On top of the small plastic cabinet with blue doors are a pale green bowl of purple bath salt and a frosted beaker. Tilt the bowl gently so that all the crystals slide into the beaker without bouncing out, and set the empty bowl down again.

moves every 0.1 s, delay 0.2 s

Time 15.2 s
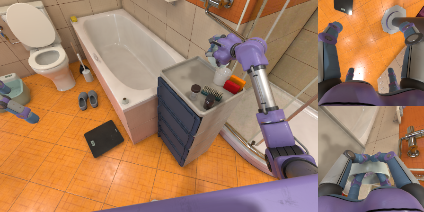C552 R574608436479544587589472535007t500485674i511499673m498512673r488500672 L399571295500600500599500514195t500610679i610500679m500390679r390500679

R503498496505500502500t498519487
R503498496505500501500t498519487m512470475
R503499495505500501500t498519487i474507479
R502498495505500502500t498519487
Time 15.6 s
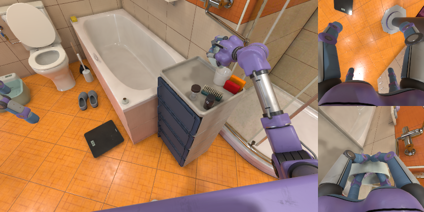C552 R576608434478537590591474533007t500485674i511499673m498512673r488500672 L399571295500600500599500514195t500610679i610500679m500390679r390500679

R503498495505500502500t498519487
R503497495505500502500t497519487
R503497495505500501500t497519487
R503497495505500501500t497519487
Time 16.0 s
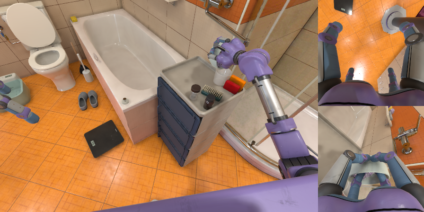C552 R577607433476531592592476532007t500485674i511499673m498512673r488500672 L399571295500600500599500514195t500610679i610500679m500390679r390500679

R503497496505500501500t497519487m513470475
Rt497519487
R501498499502500500500t497519487
R501498498502500500500t497519487
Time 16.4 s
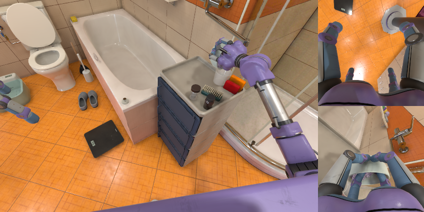C552 R578606431475525594592477530007t500485674i511499673m498512673r488500672 L399571295500600500599500514195t500610679i610500679m500390679r390500679

Rt497519487
R500498498502500500500t497519487
R500498499t497519488
R501498498502500499500t497519488m514470475
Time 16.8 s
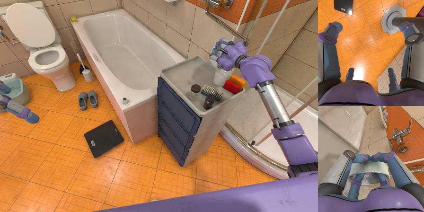C552 R578606431475524594593478530007t500485674i511499673m498512673r488500672 L399571295500600500599500514195t500610679i610500679m500390679r390500679

R501498498503500499500t497519487
R501498498503500500500t497519487
Rt497519487i474507480
R500498499t497519487
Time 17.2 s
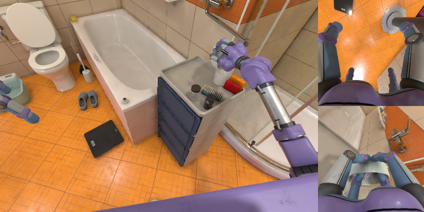C552 R578606430475521595593478529007t500485674i511499673m498512673r488500672 L399571295500600500599500514195t500610679i610500679m500390679r390500679

Rt497519487
R500498499t497519487
R501498499502500500500t497519487
Rt497519487
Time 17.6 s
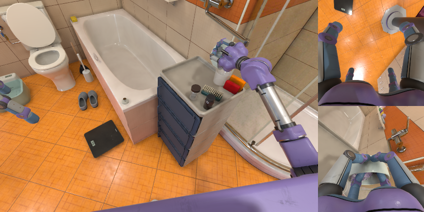C552 R579606430475521595593478529007t500485674i511499673m498512673r488500672 L399571295500600500599500514195t500610679i610500679m500390679r390500679

Rt497519486m515470474
R500498499t497519487
Rt496519487
R500498499502500499500t496519487
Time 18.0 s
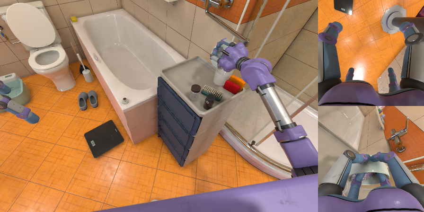C552 R579606430475520595593479529007t500485674i511499673m498512673r488500672 L399571295500600500599500514195t500610679i610500679m500390679r390500679

R500498499t496519487
Rt496519487
Rt496519487m516470474
R501498499t496519487
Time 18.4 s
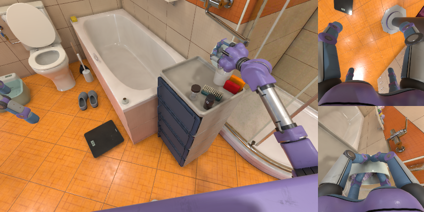C552 R579606430475519595593479529007t500485674i511499673m498512673r488500672 L399571295500600500599500514195t500610679i610500679m500390679r390500679

R501498499502500500500t496519487
Rt496519487
R500499499t496519487
Rt496519487
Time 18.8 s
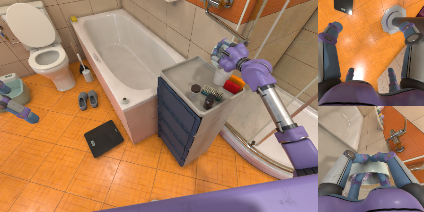C552 R579606430475518595593479529007t500485674i511499673m498512673r488500672 L399571295500600500599500514195t500610679i610500679m500390679r390500679

Rt496519487
R500498499502500499500t496519487
Rt496519487
R501498499t496519487m517470473
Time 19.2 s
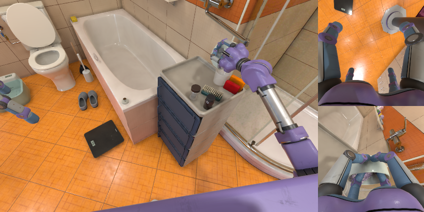C552 R579606429475517595593479529007t500485674i511499673m498512673r488500672 L399571295500600500599500514195t500610679i610500679m500390679r390500679

Rt496519487
R500498499501500500500t496519487
R500499499502500500500t496519487
R500498499t496519487
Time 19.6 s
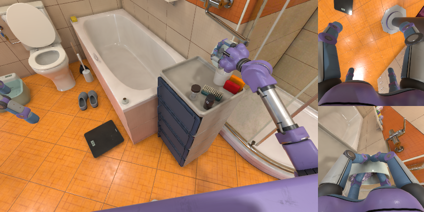C552 R579605429475517595594479529007t500485674i511499673m498512673r488500672 L399571295500600500599500514195t500610679i610500679m500390679r390500679

R500498499t496519487
R500498499t496519487
Rt496519487
R501498499502500499500t496519487
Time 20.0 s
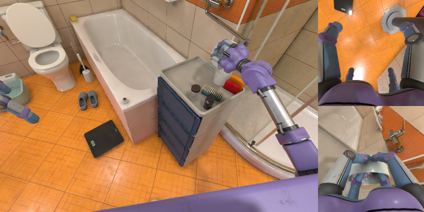C552 R579605429474516595594480528007t500485674i511499673m498512673r488500672 L399571295500600500599500514195t500610679i610500679m500390679r390500679

Rt495519487m518469473
R500498499t495519487
R500498499501500500500t495519487
Rt495519487
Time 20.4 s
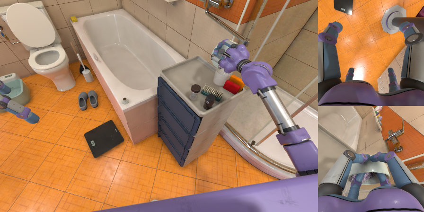C552 R580605429474515596594479528007t500485674i511499673m498512673r488500672 L399571295500600500599500514195t500610679i610500679m500390679r390500679

Rt495519487
Rt495519487r531496474
Rt495519487
Rt495519487
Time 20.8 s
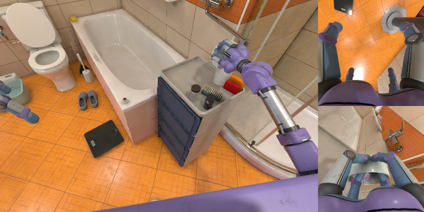C552 R580605429474515596594480528007t500485674i511499673m498512673r488500672 L399571295500600500599500514195t500610679i610500679m500390679r390500679

Rt495519487
Rt495519487m519469472
Rt495519487
Rt495519487
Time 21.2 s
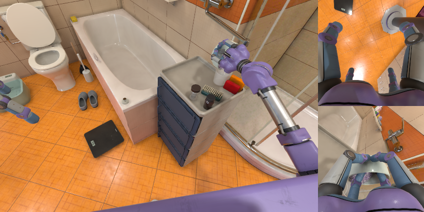C552 R580605429474515596594480528007t500485674i511499673m498512673r488500672 L399571295500600500599500514195t500610679i610500679m500390679r390500679

Rt495519487
Rt495519487i474508480
Rt495519487
R500499499502500499500t495519487
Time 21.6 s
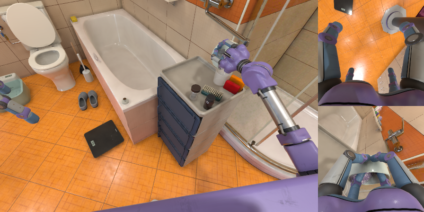C552 R580605429474515596594480528007t500485674i511499673m498512673r489500672 L399571295500600500599500514195t500610679i610500679m500390679r390500679

Rt495519487
Rt495519487
Rt495519487m520469472
Rt495519487
R500498499502500500500t495519487
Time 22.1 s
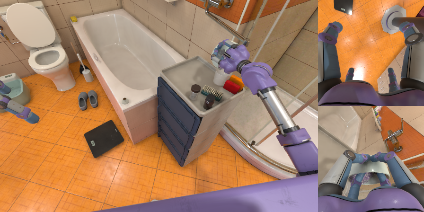C552 R580605428474514596594480528007t500485674i511499673m498512673r489500672 L399571295500600500599500514195t500610679i610500679m500390679r390500679

Rt495519487
Rt495519487
Rt495519487
Rt495519487
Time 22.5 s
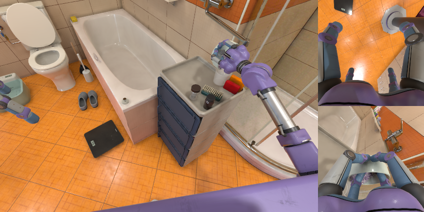C552 R580605428474513596594481528007t500485674i511499673m498512673r489500672 L399571295500600500599500514195t500610679i610500679m500390679r390500679

R500498499502500499500t494519487
Rt494519487
Rt494519487
Rt494519487r530495474
R500498499502500500500t494519487m521469471
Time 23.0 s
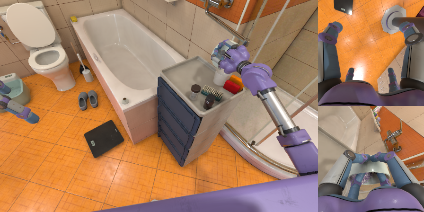C552 R580605428474512596594481528007t500485674i511499673m498512673r489500672 L399571295500600500599500514195t500610679i610500679m500390679r390500679

Rt494519487i475508480
Rt494519487
Rt494519487
Rt494519487
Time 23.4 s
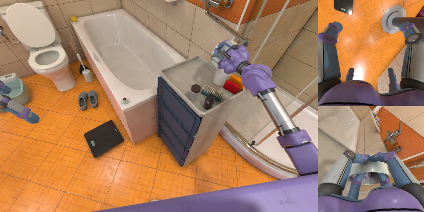C552 R580605428474511596594481528007t500485674i511499673m498512673r489500672 L399571295500600500599500514195t500610679i610500679m500390679r390500679

Rt494519487
R500499499502500499500t494519487
Rt494519487
Rt494519487
R500498499502500500500t494519487
Rt494519487
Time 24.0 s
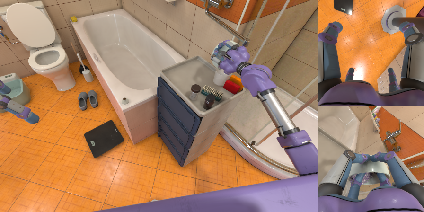C552 R580605428474510596594481527007t500485674i511499673m498512673r489500672 L399571295500600500599500514195t500610679i610500679m500390679r390500679

R501498499t494519487
Rt494519487
Rt494519487
R500498499t494518487
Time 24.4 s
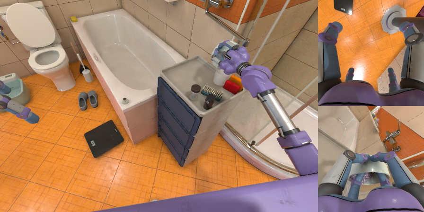C552 R580605428474509596594482527007t500485674i511499673m498512673r489500672 L399571295500600500599500514195t500610679i610500679m500390679r390500679

R500498499502500499500t494518487
Rt494519487
Rt494519487
R500498499501500500500t494519488
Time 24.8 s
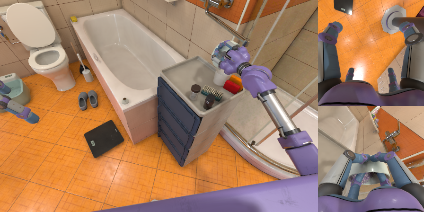C552 R580605427474508596594481527008t500485674i512499673m498512673r489500672 L399571295500600500599500514195t500610679i610500679m500390679r390500679

R500498499502500500500t494519488
Rt494519487
R501499499t494519487
Rt494519487
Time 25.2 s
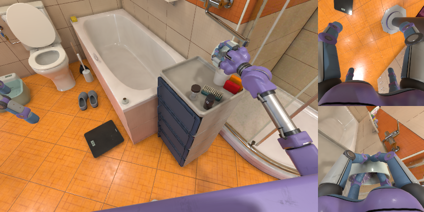C552 R580605427474507596595482527008t500485674i512499673m498512673r489500672 L399571295500600500599500514195t500610679i610500679m500390679r390500679

Rt494519487
R500498499502500500500t494519487
Rt494519487
Rt494519487
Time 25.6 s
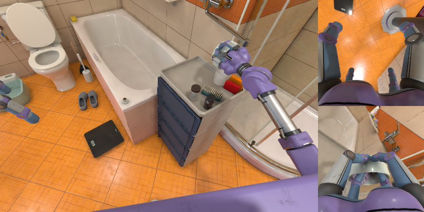C552 R580605427474507596595482527008t500485674i511499673m498512673r489500672 L399571295500600500599500514195t500610679i610500679m500390679r390500679

Rt494519487
R500498499502500499500t494519487
Rt494519487
Rt494519487
R500498499t494519487i475509481r530495475
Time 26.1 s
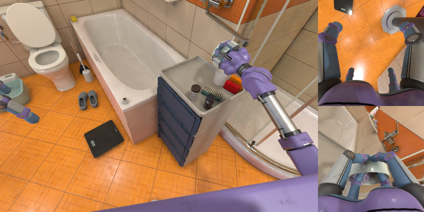C552 R581605427474506596595483527008t500485674i512499673m498512673r489500672 L399571295500600500599500514195t500610679i610500679m500390679r390500679

Rt494519487
R500498499502500500500t494519487
Rt494519487
Rt494519487
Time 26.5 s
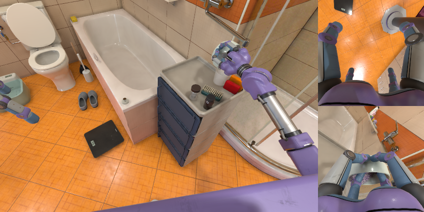C552 R581605427474506596595482527008t500485674i512499673m498512673r489500672 L399571295500600500599500514195t500610679i610500679m500390679r390500679

R501498499t494519487
R501498499502500499500t493519487
Rt493519487
Rt493519487
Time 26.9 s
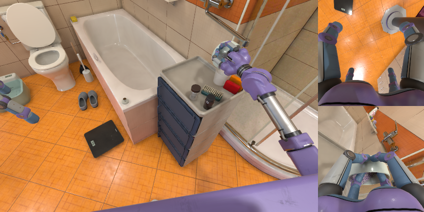C552 R581605426474505596595483527008t500485674i512499673m498512673r489500672 L399571295500600500599500514195t500610679i610500679m500390679r390500679

R500499499t493519487
R500499499502500500500t493519487
Rt493519487
R500499499t493519487
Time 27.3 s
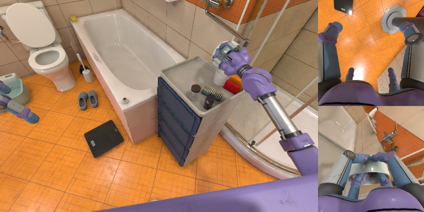C552 R581605426474504596595483526008t500485674i512499673m498512673r489500672 L399571295500600500599500514195t500610679i610500679m500390679r390500679

Rt493519487
Rt493519487
R500498499502500499500t493519487
Rt493519487
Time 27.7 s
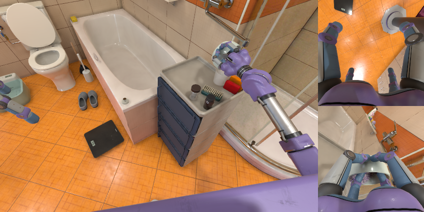C552 R581605426474503596595483526008t500485674i512499673m498512673r489500672 L399571295500600500599500514195t500610679i610500679m500390679r390500679

Rt493519487
R500499500t493519487
Rt493519487
Rt493519487r530494475
Rt493519487
Rt493519487
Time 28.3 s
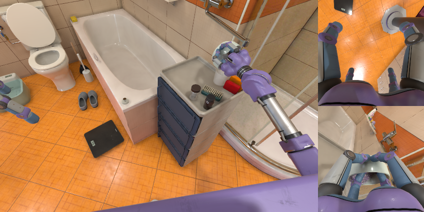C552 R581605426474502597595483526008t500485674i512499673m498512673r489500672 L399571295500600500599500514195t500610679i610500679m500390679r390500679

Rt493519487
R500498499502500500500t493519487
Rt493519487
R500499499t493519487
R500499499t493519487
Rt493519487
Rt493519487
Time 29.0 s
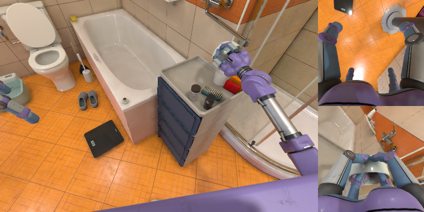C552 R581605426474502597595484526008t500485674i512499673m498512673r489500672 L399571295500600500599500514195t500610679i610500679m500390679r390500679

R500498499502500500500t493519487
Rt493519487
R501499499t493519487
R501499500502500499500t493519487
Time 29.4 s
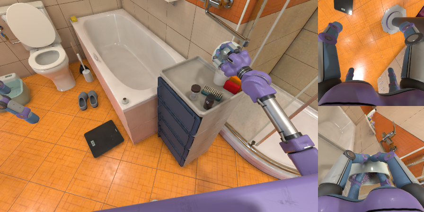C552 R581605425474501597595484526008t500485674i512499673m498512673r489500672 L399571295500600500599500514195t500610679i610500679m500390679r390500679

Rt493519487
R500498499t493519487
Rt493519487
R500498499502500500500t493519487
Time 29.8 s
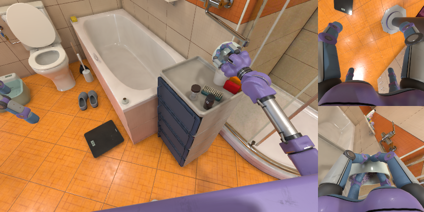C552 R582605425474500597595484526008t500485674i512499673m498512673r489500672 L399571295500600500599500514195t500610679i610500679m500390679r390500679

R500499499t493519487
Rt493519487
Rt493519487
R500498499502500499500t493519487
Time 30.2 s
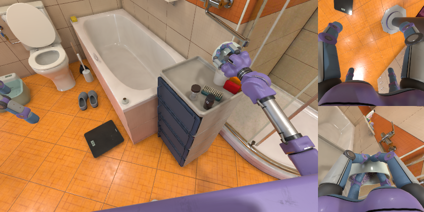C552 R582605425474499597595485526008t500485674i512499673m498512673r489500672 L399571295500600500599500514195t500610679i610500679m500390679r390500679

Rt493519487
R500499499t493519487
Rt493519487
R500499499502500500500t493519487
